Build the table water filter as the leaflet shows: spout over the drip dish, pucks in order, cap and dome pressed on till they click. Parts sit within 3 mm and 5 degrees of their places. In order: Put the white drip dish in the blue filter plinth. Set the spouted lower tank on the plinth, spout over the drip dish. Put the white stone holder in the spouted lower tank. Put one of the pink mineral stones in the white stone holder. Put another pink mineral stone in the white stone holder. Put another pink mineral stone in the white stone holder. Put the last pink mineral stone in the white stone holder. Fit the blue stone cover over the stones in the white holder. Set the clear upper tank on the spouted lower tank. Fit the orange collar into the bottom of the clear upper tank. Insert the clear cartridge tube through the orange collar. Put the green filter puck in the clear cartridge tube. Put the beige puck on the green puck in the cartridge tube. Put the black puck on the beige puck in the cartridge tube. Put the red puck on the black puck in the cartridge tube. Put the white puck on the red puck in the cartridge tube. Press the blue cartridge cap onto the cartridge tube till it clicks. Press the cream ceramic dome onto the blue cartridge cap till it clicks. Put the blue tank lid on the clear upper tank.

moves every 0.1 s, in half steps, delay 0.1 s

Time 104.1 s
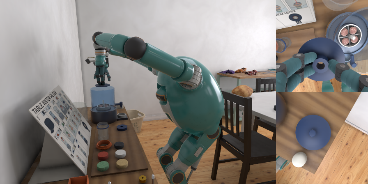C513 R428556589488599488431500573126t500406633i512593635m488593634e487513646 L446544503500600500498500600018t500518645i512484647m488483647e493500447

L479538591501470502500
L483556581501470502500
L487578558501474502500t500492497m500506498
L489590539499482503500t500493498m500505498
L495584521500490500500m500506498
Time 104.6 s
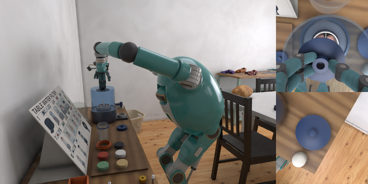C513 R428556589488599488431500573126t500406633i512593635m488593634e487513646 L442561522500600500474500597017t500518645i512484647m488483646e486507462

L498564510500494500500t500492497i500507498m500507498
L499534503i500506498m500506498
Lt500493497i500505498m500505498
L500500500
hold
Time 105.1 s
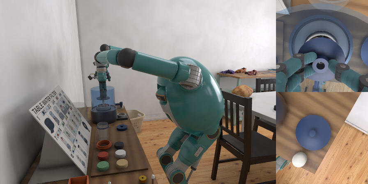C513 R428556589488599488431500573126t500406633i512593635m488593634e487513646 L442570524500600500471500596017t500518645i512483647m488483646e485512463

Lt500494498
L502502499
L502506499
L499518498
L499528498
L500532500
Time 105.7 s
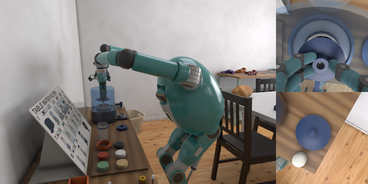C513 R428556589488599488431500573126t500406633i512593635m488593634e487513646 L442573523500600500472500596018t500518645i512484646m488483646e484513462

L500530500
L500530500
L500530500
L500520500
L502508499
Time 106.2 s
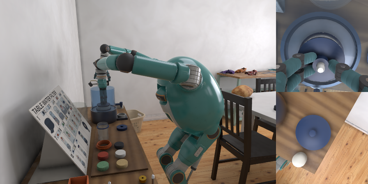C513 R428556589488599488431500573126t500406633i512593635m488593634e487513646 L442581523500600500471500596018t500518645i512484646m488483646e484517462

L502502499
L499502498t500495498i500504499m500504499
Lt500498500i500501500m500501500
Lt500501500i500499500m500499500
L500500500t500502500i500498500m500498500
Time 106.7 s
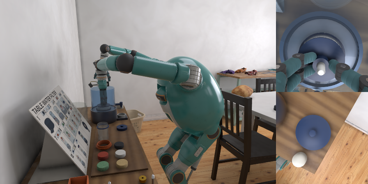C513 R428556589488599488431500573126t500406633i512593635m488593634e487513646 L442581523500600500471500596020t500519646i512482647m488482646e484517462

Lt500503500i500497500m500497500
Lt500503500i500497500m500497500
Li500497500
Lt500502500
Li500498500m500499500
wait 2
L500472500
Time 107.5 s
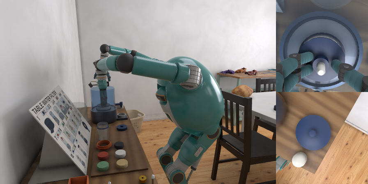C513 R428556589488599488431500573126t500406633i512593635m488593634e487513646 L442581523500600500471500596028t500523646i512478647m488478646e484517462

R498498496 L500440500e510466502
R494484483 L500410500e513452507
R485472463498500501500 L500396500t500504500i500496500m500496500e514450511
R475474434497500504500 L499390498t500512500i500488500m500488500e516450514
R464484408496500506500 L501390493500502500500t500518500i500482500m500482500e519448511
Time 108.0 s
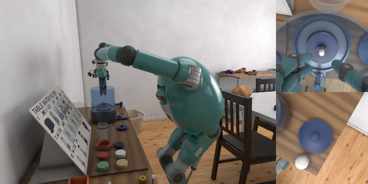C513 R425552581487598487431500573126t500406633i512593635m488593634e482512641 L442558523499600500472500596037t500528646i512473647m488474647e487506464

R461498397496500505500 L508414462500510500500
R460502395496500505500 L513438428500518500500
R460506395496500505500 L516480404501522497500
R461506397496500506500 L519508396501526497500
R462510398496500506500 L518532394500528500500
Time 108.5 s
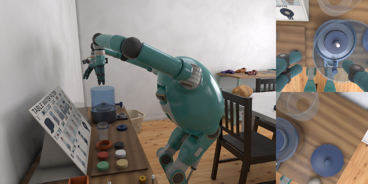C513 R413553553483597484431500573126t500406633i512593635m488593634e467513620 L445546504500600500488500599065t500542646i512459647m488460646e493501448

R461510397494500505500e467504414 L520542398500526500500
R461510397494500505500e474500410 L521548400499526498500
R460512399496500506500 L519548401499526498500
R461524401496500506500 L517548401500526500500e545526425
R463536406495498507500 L518546399500528500500e549522430
